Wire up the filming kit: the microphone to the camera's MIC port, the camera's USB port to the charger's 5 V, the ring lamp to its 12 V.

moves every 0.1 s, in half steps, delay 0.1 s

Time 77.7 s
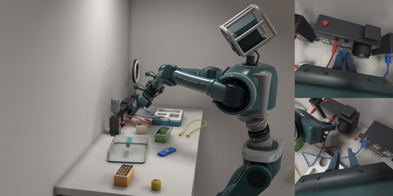C515 R503652774456582463436500577026e602613799 L480659747438578511518500598012e529590673

hold
L498500501
L496500501
L492502503
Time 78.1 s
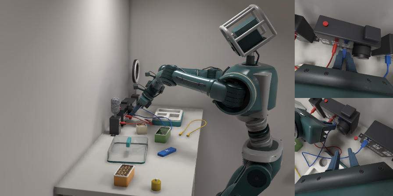C515 R503652774456582463436500577026e602613799 L480659747438578511518500598012e529590673

L491502504
L488500503
L487500502
hold
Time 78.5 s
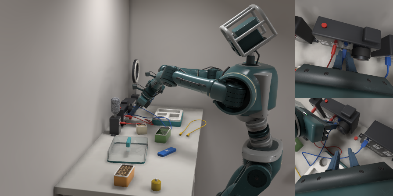C515 R503652774456582463436500577026e602613799 L479659748438578511518500598012e530591674

hold
L497500499
L505500497
L509498496
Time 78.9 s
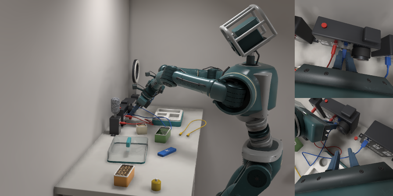C515 R503652774456582463436500577026e602613799 L479659748438578511518500598012e530591674

L509498496
L503498498
L496500501
hold
